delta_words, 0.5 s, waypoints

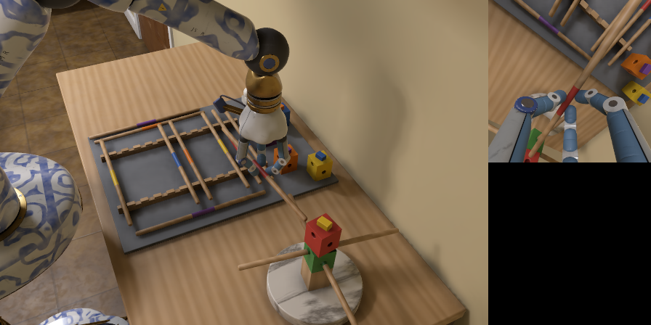R 32 645 675, -1 100 -1, 86 1 51, 15, tips 0 -14 147, 13 9 147, -14 9 147. Base. Camera 807, 0 68 73, 100 0 0

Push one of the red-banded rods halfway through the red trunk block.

R right 11 up 3 near 15 cw 1 close 3t500502499i500499500m500498499 B500500500
